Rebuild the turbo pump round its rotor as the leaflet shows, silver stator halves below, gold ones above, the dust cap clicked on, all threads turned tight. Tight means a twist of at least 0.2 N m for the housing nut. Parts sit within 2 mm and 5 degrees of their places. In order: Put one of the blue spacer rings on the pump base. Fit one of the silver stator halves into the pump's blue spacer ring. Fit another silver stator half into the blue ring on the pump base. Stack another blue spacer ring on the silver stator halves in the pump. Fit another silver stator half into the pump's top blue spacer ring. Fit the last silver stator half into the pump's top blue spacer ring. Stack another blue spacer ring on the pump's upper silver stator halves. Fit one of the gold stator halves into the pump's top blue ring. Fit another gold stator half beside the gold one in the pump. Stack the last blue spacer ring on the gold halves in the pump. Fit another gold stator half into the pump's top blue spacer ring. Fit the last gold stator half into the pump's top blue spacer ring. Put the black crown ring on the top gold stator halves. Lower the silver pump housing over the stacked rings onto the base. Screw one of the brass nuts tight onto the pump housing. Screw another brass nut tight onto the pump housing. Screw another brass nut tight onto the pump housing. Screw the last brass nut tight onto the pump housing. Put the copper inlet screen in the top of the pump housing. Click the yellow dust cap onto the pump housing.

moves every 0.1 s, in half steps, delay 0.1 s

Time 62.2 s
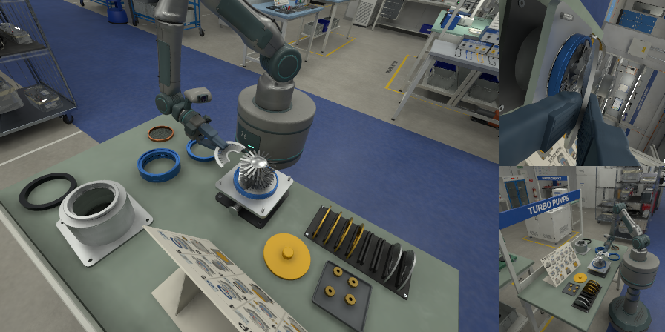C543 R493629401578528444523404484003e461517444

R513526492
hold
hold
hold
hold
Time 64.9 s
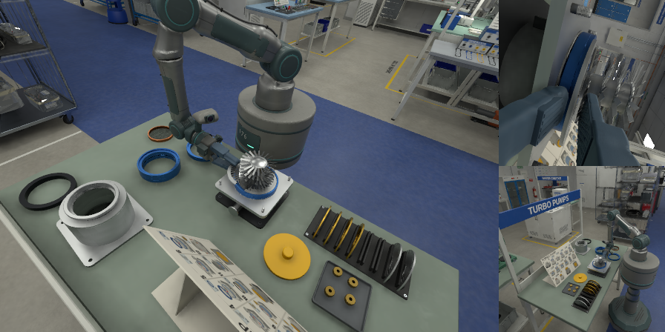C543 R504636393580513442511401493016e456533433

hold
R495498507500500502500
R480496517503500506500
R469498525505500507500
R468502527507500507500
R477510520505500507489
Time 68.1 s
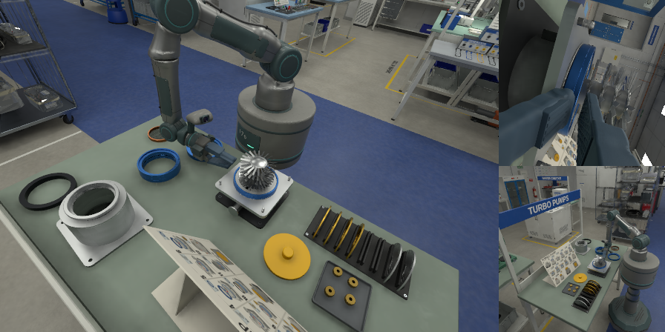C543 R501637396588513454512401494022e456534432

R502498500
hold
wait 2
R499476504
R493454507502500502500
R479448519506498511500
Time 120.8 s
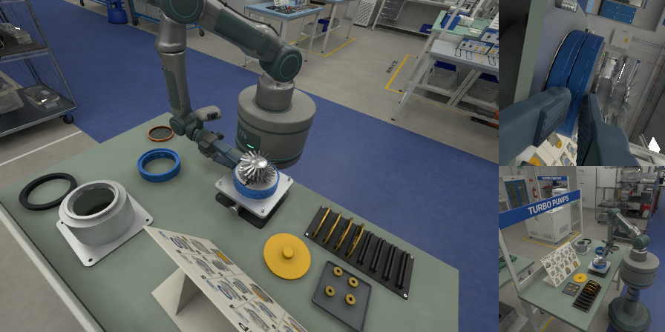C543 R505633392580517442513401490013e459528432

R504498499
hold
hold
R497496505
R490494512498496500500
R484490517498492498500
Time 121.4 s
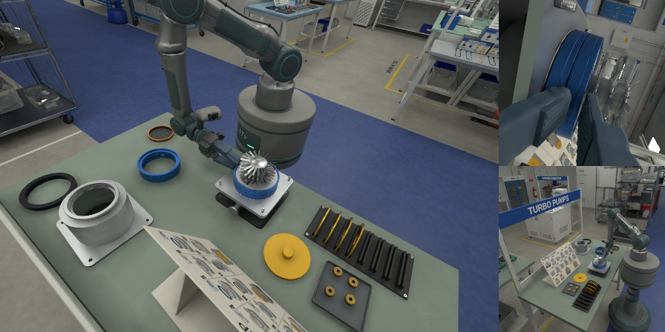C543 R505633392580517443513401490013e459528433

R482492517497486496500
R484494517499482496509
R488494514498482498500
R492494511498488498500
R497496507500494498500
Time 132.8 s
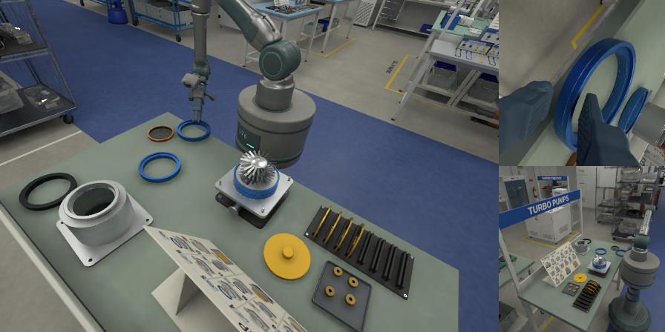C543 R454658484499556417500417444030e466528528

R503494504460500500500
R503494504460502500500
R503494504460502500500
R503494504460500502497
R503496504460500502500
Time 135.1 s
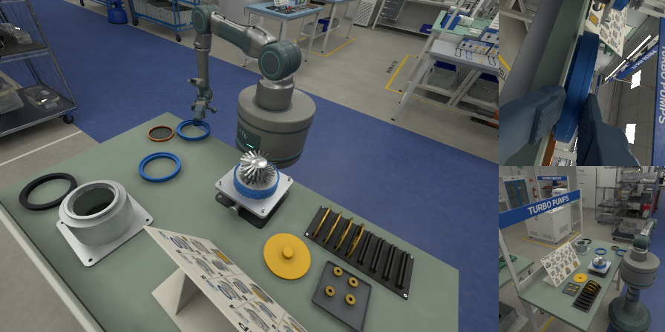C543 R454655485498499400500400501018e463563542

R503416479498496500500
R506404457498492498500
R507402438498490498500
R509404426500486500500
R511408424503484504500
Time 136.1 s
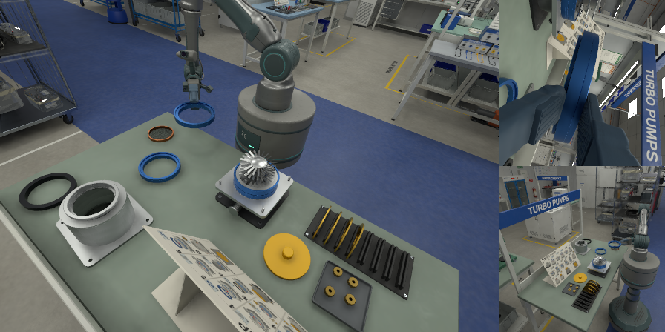C543 R461614450522504402500400496018e461518507

R558468400497474492500
R564474399497470494500
R566476399498468498500
R566480399500464502500
R568482403501462506500
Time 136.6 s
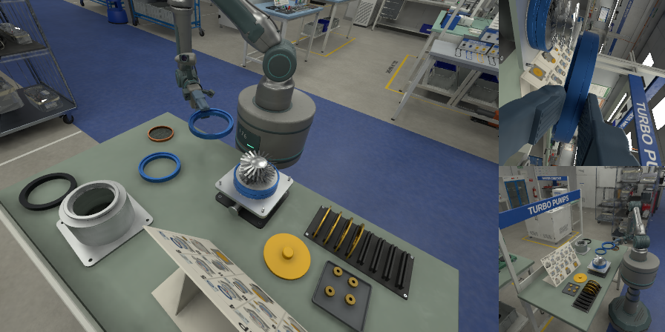C543 R476607424548503412499400496018e460511480

R571486405499462508500
R575490406499464506500
R579496409501464504500
R582502415500466502500
R580510423500470500500
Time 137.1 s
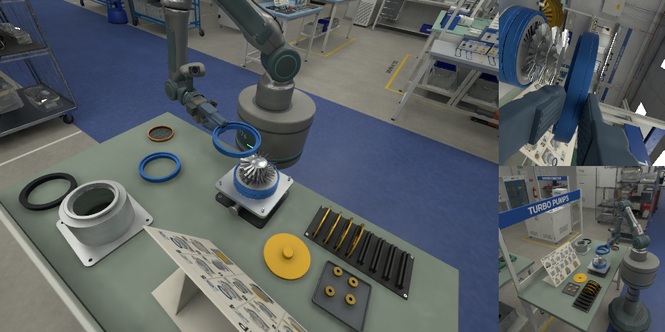C543 R495606401573508433506400495018e466508451

R573516434498476500500
R557520451498486500500
R544520467
R524512486
R510504497
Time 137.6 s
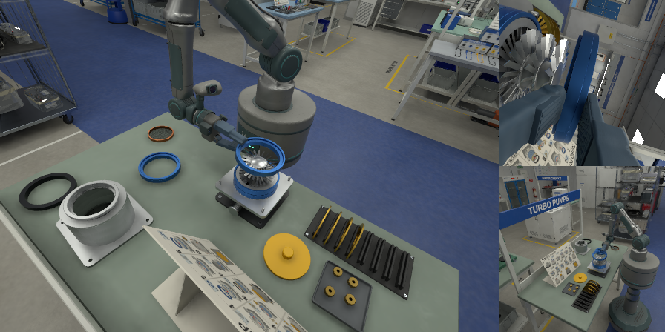C543 R509611389581508441507400495018e470512435

hold
hold
R498506500
R498512502
R496516503
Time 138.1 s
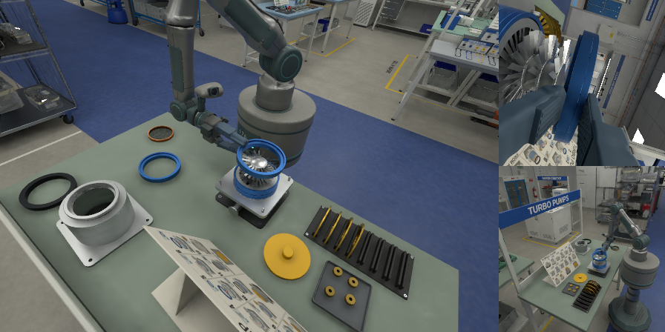C543 R508613389581508441507400495018e469514435

R497516505
R497518505498500498500
R499518504495500495500
R498518502493500491500
R500518502492500489500
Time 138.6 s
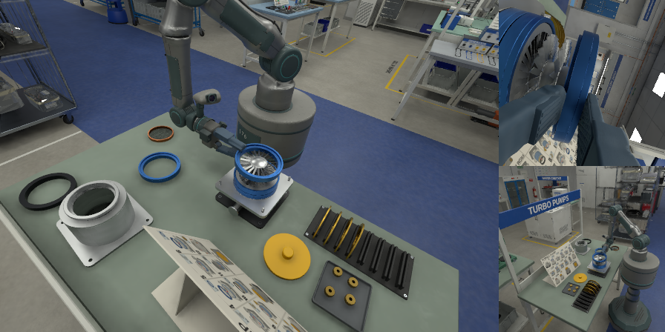C543 R507618390581504441504400498018e464521433

R500520502492500489500
R500520502495500491500
R500516502498500498500
R502508502503500504500
R504502499503500506500
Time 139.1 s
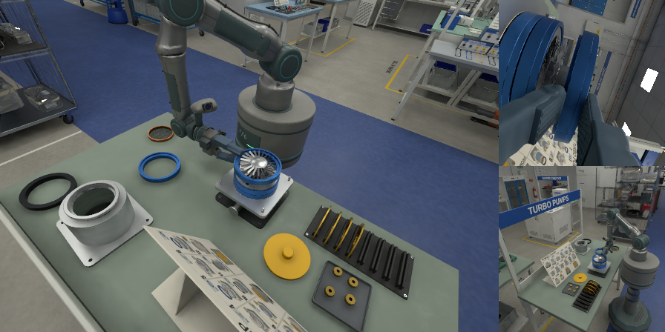C543 R507623390581499441500400501018e460528431

R504502499505500505500
R504502499505500505500
R502500500503500506500
R504498499503500506500
R504498499503500504500
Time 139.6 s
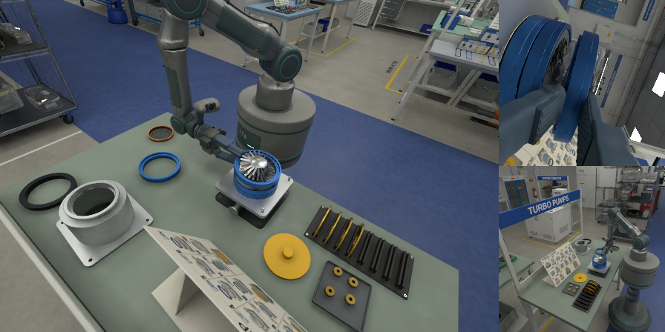C543 R507624390581506441505400497018e461525432

R502498502
hold
hold
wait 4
R504496501
hold
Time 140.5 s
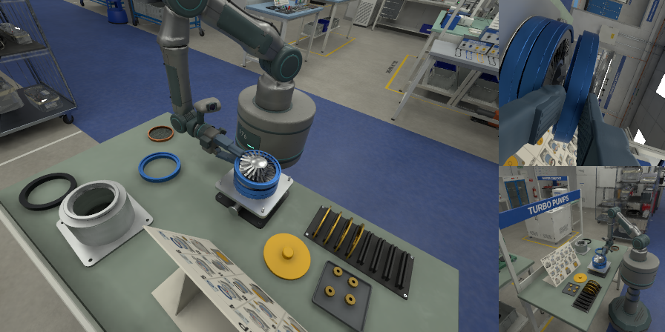C543 R507624390581508442507400495018e462524432

hold
hold
R500498502500500502510
R500498502500500502504
hold
hold
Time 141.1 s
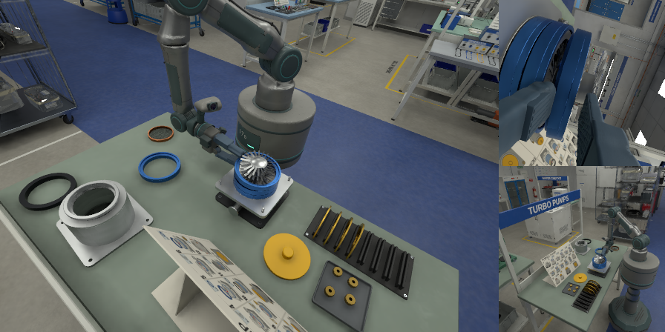C543 R507624390581509442508400495028e463523432

hold
hold
hold
R500500502
R491500507
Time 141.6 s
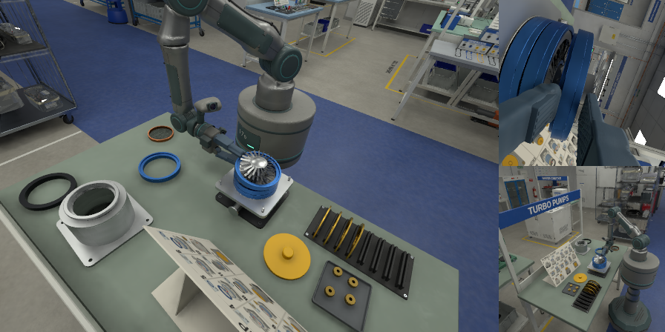C543 R507624390581509442507400495023e462524432

R478502517
R477500520
hold
R502496502
R511496494
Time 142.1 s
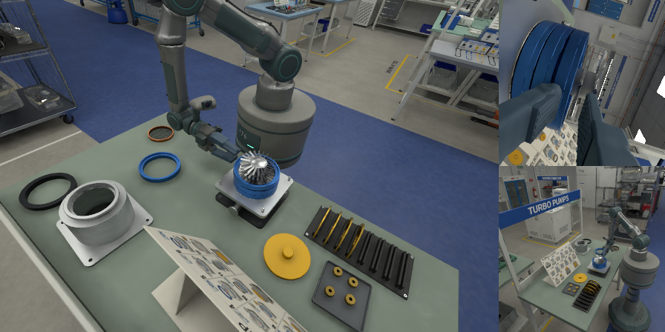C543 R503624393581508441507400495022e460524435

R513496492
R511496492
R509498495
R508498497
R506498499
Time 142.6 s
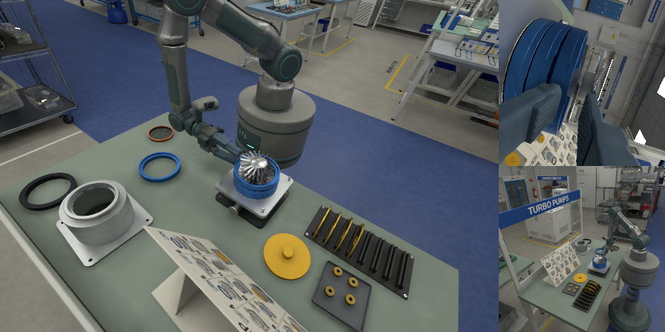C543 R506624391581509442507400495022e462524433

hold
hold
hold
R491478509
R482456517
R481430519499496506500
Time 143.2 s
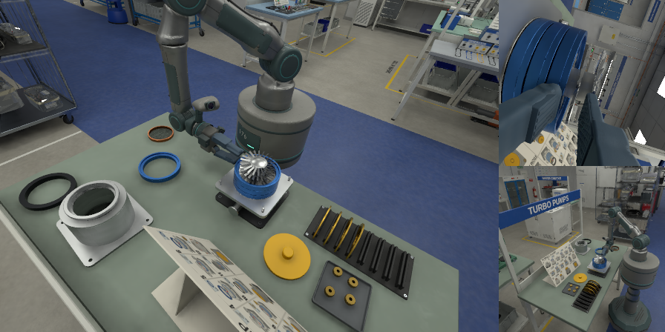C543 R505623392581509442507400495022e462523434

R488418514496492513500
R501432504493484521500
R512460498492480526500
R519478493490476528500
R523484492488474528500
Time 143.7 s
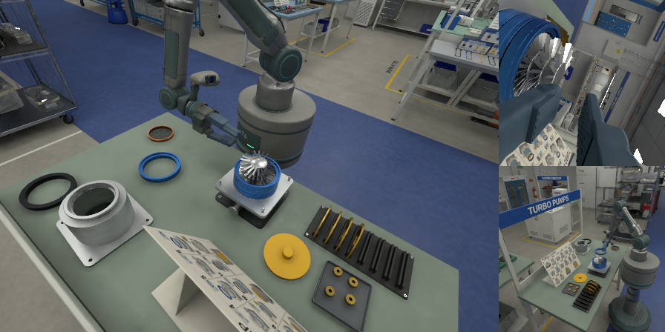C543 R503607394584518449521402500022e474505441

R529488490490472528500
R530494487490472526500
R534498487491472524500
R536502486491470524500
R538502486491468524500
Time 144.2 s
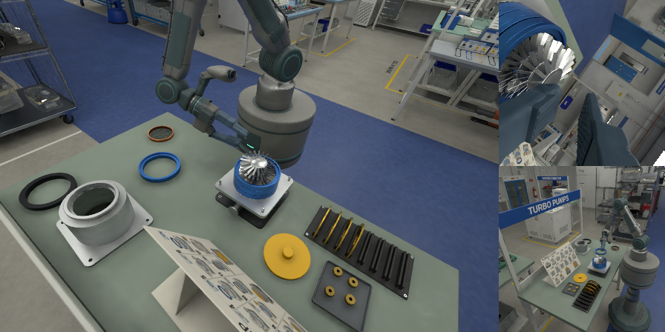C543 R511605391588536469543411518022e489496436

R540504486491468522497
R540504484489468520500
R538506482489468520500
R538506484489468520500
R538504484489468518500
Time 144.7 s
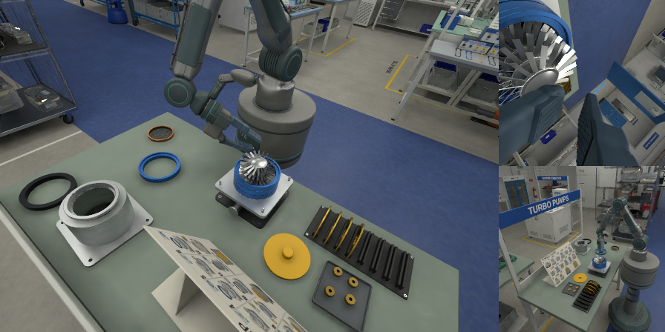C543 R519607387586550489550422537019e498493431

R538504484489468518500
R538504484487468518500
R538504482486468516500
R538504484486468516500
R538504482486468516500
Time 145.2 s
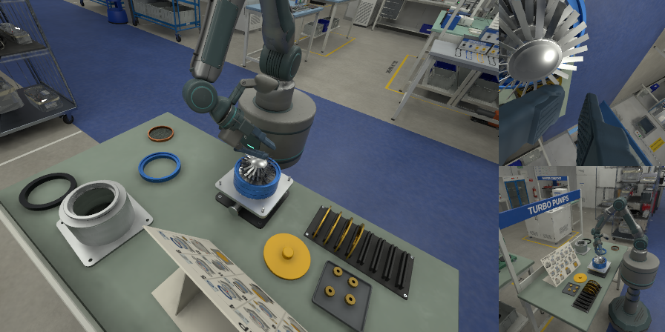C543 R529609382577563507548435559019e509491426

R538504482484466517497
R538504482484466515497
R538504482484468515500
R537504480484468515500
R539504480484468515500
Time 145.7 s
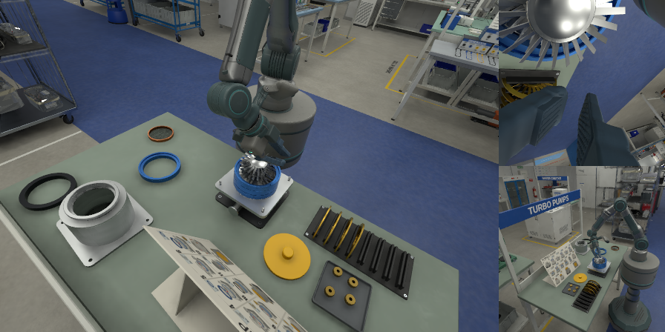C543 R540611376562576520534451581016e522490423

R539504480484466513500
R539504480484466513500
R539504480484468513500
R541504478481468511500
R541504478481466511500
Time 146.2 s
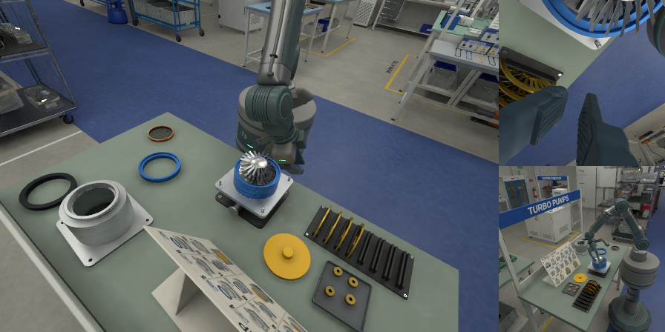C543 R549612371548584525515465592016e530490421

R541506478481466511500
R541508478483466511500
R541510478483466511500
R539516478483466511500
R539518478483466509500
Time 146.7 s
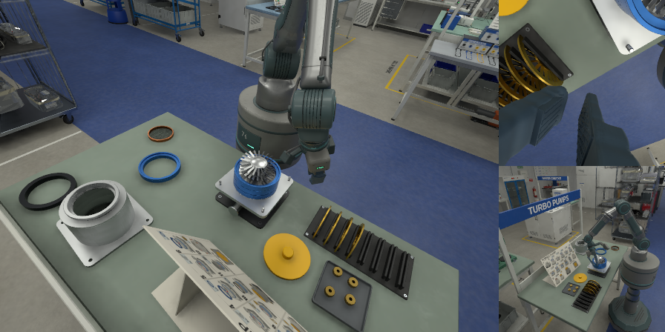C543 R559615364532592523488480597016e539490419

R537522478483466509500
R537524480483466511500
R537526480485466510500
R539528478485466510500
R537528478485464508500
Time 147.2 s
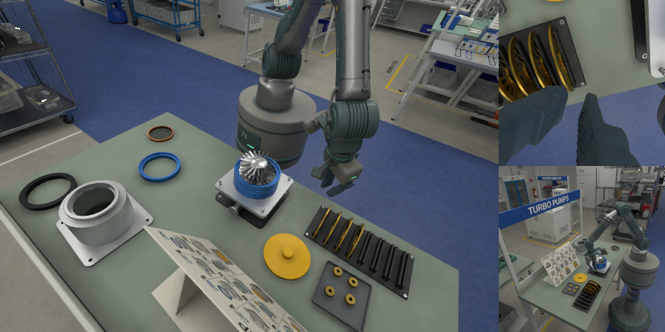C543 R570622358515597518457491590016e550494415

R537528478485464508500
R537528478485464508497
R539530478485466508500
R541528478485464506500
R539526478485466506500
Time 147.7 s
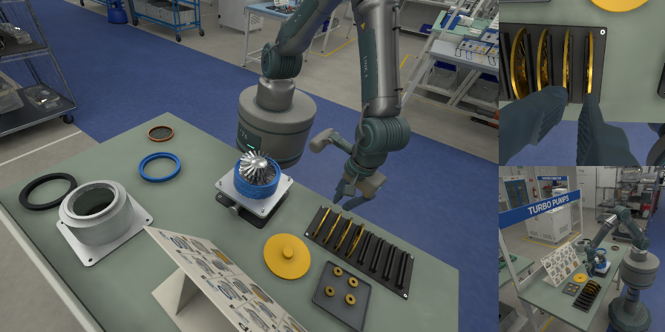C543 R579630352505599510433496574016e557498411

R532522483489472506500
R523516489490480503500
R513506494494490501500
R504500499
hold
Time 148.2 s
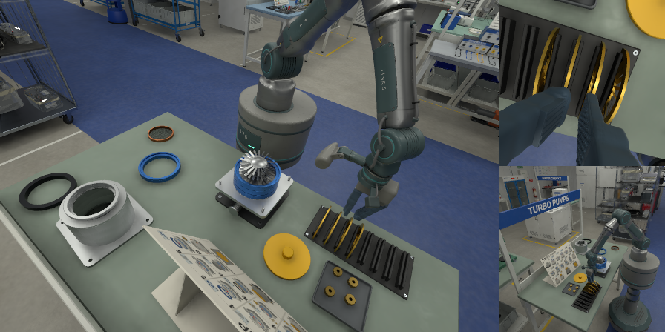C543 R586635347500600501419499558013e563502409

R498498502500500500500
R497498505
R482506515
R466516527
R449528538
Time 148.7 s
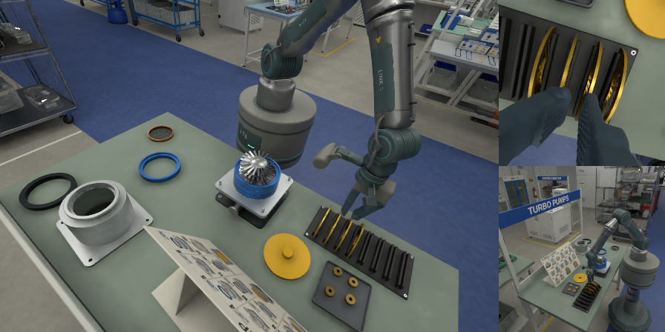C543 R582637350500600501419499558013e562501409

R445536541
R460544530
R482546515
R499540504
R502530500
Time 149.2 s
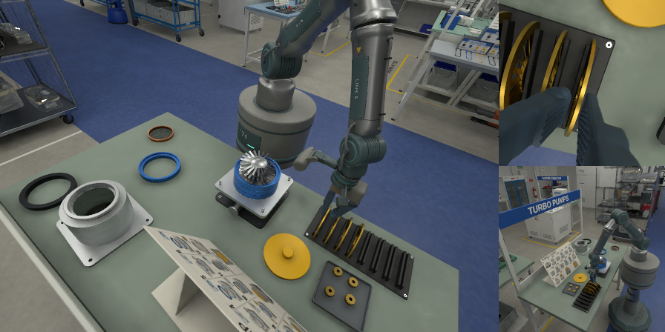C543 R574648355500600502419499558013e560504405

R502514502
R502504502
hold
hold
R500498502498500500487
hold
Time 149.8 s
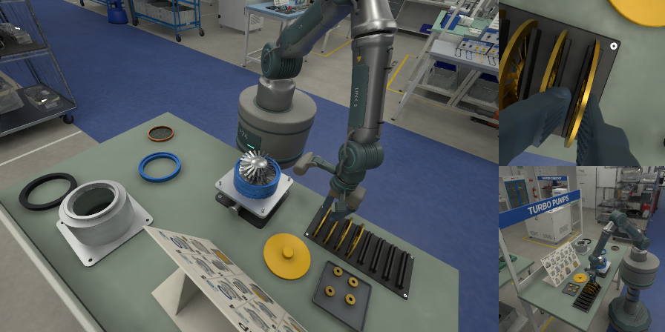C543 R575650355500600501419499558013e560506404

R500496502500500500500
hold
hold
R500498502
hold
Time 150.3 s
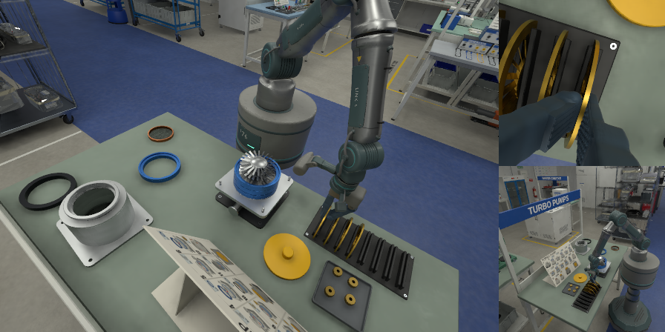C543 R575650355499600501419499558003e560506404

hold
hold
hold
R499496504
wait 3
R501478504
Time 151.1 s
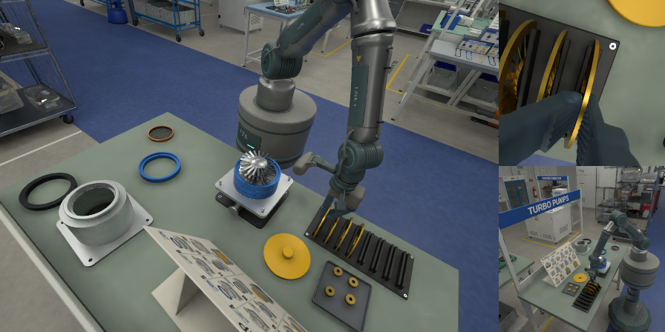C543 R575650355500600501419499558003e560505404

R501454504
R499426504
R497412505502500502500
R487416506509498509500
R477432508519496517500
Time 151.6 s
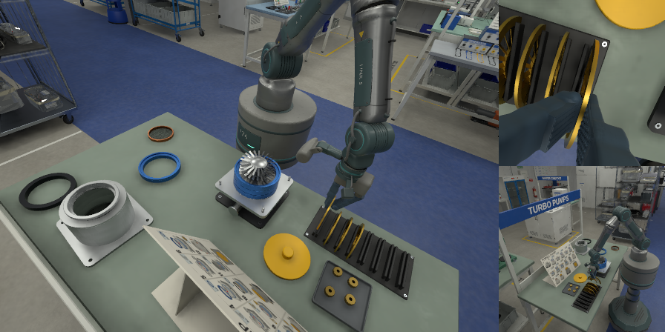C543 R574633355498600503418496558003e558497413

R469458509526494524500
R467476511526494526500
R466484513525496529500
R464482514525496531500
R463480512523496531500
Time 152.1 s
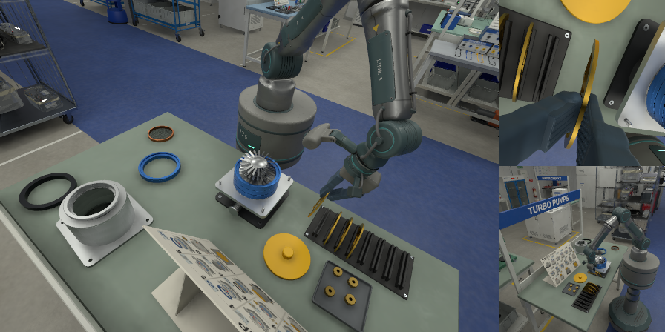C543 R565626358475594524421466550003e560501409

R463482512523498531500
R463480512521498531500
R465480511521498533500
R467480511519500534500
R469482511519500534500
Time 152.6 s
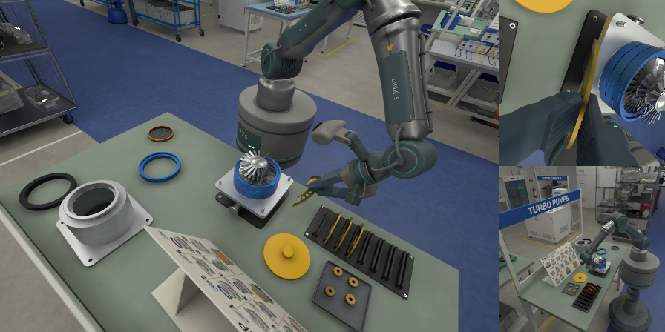C543 R557622359453579539432439541003e564507404

R471482508517500534500
R473482508517500534500
R475484510517500534500
R475484510517500534500
R475488510517500532500
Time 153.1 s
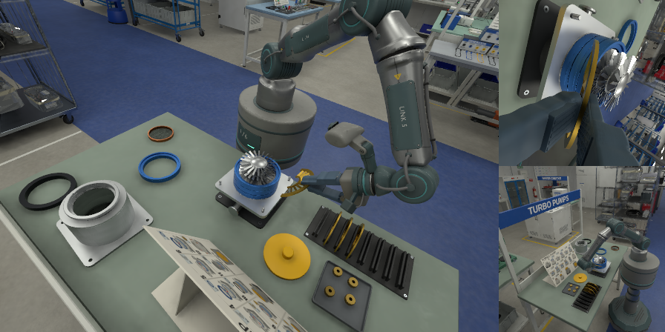C543 R550618361433555550453417529003e568518397

R477496509514500528500
R478514513509500519500
R480526515503500510500
R486520512
R495508507
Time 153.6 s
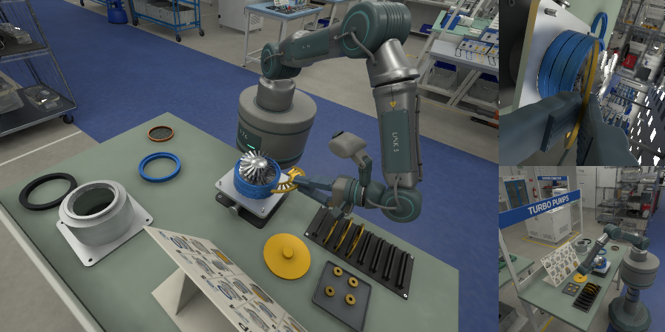C543 R544621363425538554469408521003e570527391

hold
R500498502500500500500
R499498504
R489504510503500504500
R480512517503500506500
R477514520505500509500
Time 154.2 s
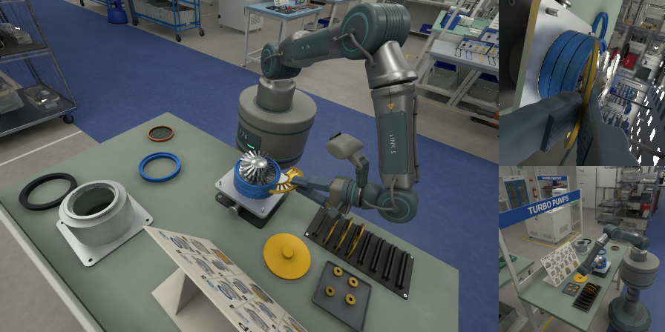C543 R543622365425537555470407521003e570529390

R480510517508500511500
R484506515510500511500
R486504514508500511500
R486502514508500511500
R486502514508500511500
